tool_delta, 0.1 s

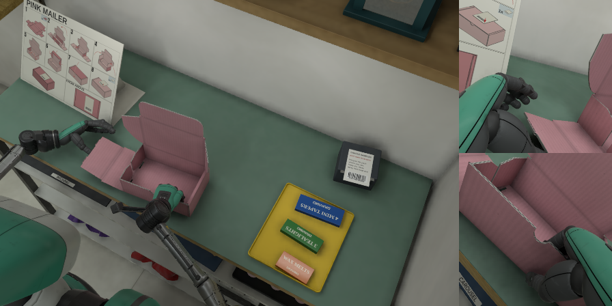R -180 1185 571, 0 100 7, 16 -7 98, 0, tips 16 44 123, 21 58 125, 5 55 124, -13 52 121, -28 55 109. L -392 1170 788, 86 43 -28, -41 24 -88, 80, tips 14 1 125, 21 -94 126, 4 -94 125, -12 -95 121, -27 -94 108. Base. Camera 1208, 1 84 54, 100 -1 0

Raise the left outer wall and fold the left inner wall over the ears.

R501499511501498500501t504527485i499483493m500492496r500498499l500500500 L502496502499500500501t501499500i500500500m500501500r500500500l500499500 B500500500
